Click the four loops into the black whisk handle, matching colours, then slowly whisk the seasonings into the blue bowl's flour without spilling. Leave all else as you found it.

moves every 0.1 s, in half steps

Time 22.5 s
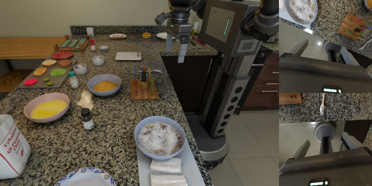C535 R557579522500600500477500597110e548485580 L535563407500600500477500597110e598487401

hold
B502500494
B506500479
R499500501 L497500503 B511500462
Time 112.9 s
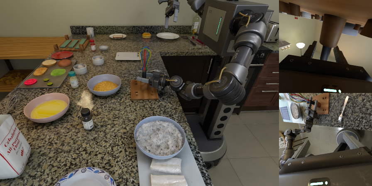C535 R551560532490582444472552581110e560496633 L501617462408501539461499408064e587588385

L529500488e513496488
L547496480e530496478
L564492474e544494469
L570476469e549484463
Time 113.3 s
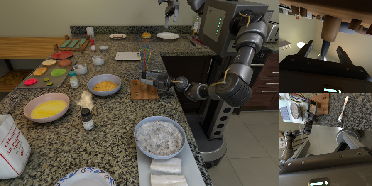C535 R551560532490582444472552581110e560496633 L509616459408501539461499408079e592587380

L568458472e549474460
L558444477e543466463
L546440482
L530450487
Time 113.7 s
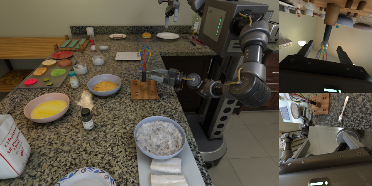C535 R551560532490582444472552581110e560496633 L521606454408501539461499408079e601581373

L519464490
L510482495
L503492500
hold
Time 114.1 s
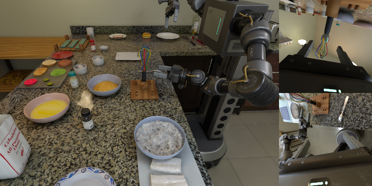C535 R551560532490582444472552581110e560496633 L524602452408501539461499408079e604578371

hold
L500500500
hold
hold
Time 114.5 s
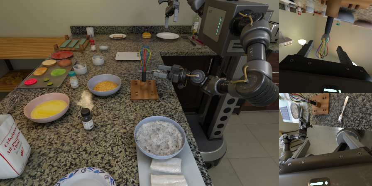C535 R551560532490582444472552581110e560496633 L524602453408501539461499408079e604578371

hold
hold
hold
hold
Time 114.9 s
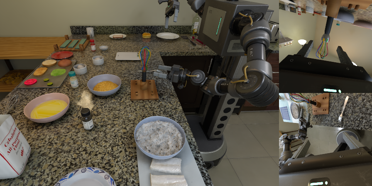C535 R551560532490582444472552581110e560496633 L524602453408501539461499408079e604578371

hold
hold
hold
hold
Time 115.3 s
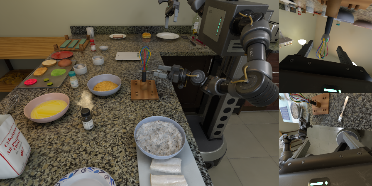C535 R551560532490582444472552581110e560496633 L524602452408501539461499408079e604578371

hold
hold
hold
hold
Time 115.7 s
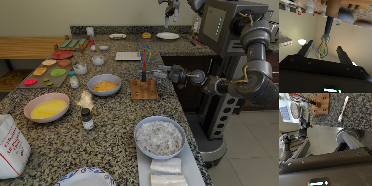C535 R551560532490582444472552581110e560496633 L524602453408501539461499408079e604578371

done
